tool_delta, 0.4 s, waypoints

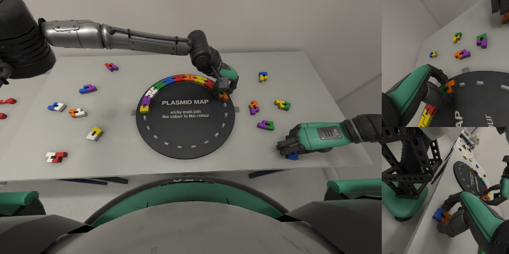R 326 425 123, 0 100 1, -100 0 6, 41, tips 15 19 124, 24 75 125, 7 76 125, -10 40 66, -21 39 59. L 120 408 345, -1 100 1, -91 0 -41, 24, tips 15 -27 124, 23 -66 126, 7 -67 125, -10 -43 56, -22 -42 51. Base. Head -2 58. Camera 443, 0 90 44, 100 0 0

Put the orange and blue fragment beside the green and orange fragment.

R500500503500500500501t500499500i500500500m500500500r500500500l500500500 L500500509500500500485t502478493i498512497m500510497r500500500l500500500 B500500500
